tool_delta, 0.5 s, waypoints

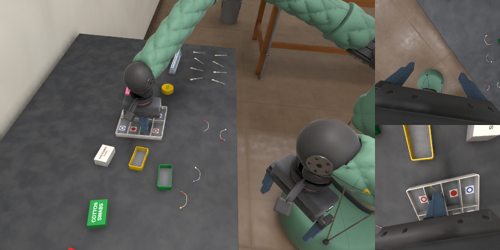R -113 702 636, 0 100 0, -100 0 7, 0. L 227 535 267, 0 100 0, -53 0 84, 110. Camera 721, 3 73 68, 100 -4 0

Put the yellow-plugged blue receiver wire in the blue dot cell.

R499496501500500500512 L500500500500500500500
